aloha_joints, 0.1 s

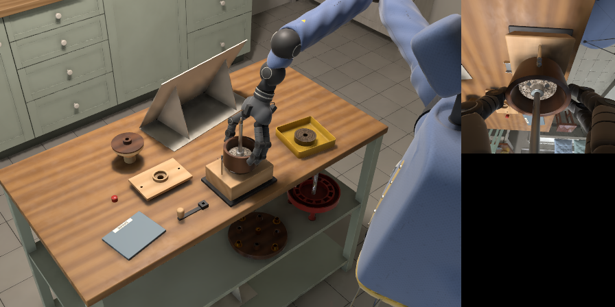R joints 111 51 -110 129 -55 3 12, 642 -124 993, 17 38 -91, -92 39 -1, 107, tips 0 -66 177, 15 64 178, -15 63 178. Torso joints 660. Camera 24 1093 2122, 36 -67 -64, -87 -49 1
[1.946, 0.892, -1.915, 2.257, -0.967, 0.055, 0.209, 0.70, 0.000, -0.066, 0.177, 0.015, 0.064, 0.178, -0.015, 0.063, 0.178, 0.660]

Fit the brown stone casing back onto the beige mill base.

[1.943, 0.890, -1.916, 2.254, -0.966, 0.054, 0.208, 0.60, 0.000, -0.058, 0.178, 0.015, 0.058, 0.178, -0.015, 0.058, 0.178, 0.660]
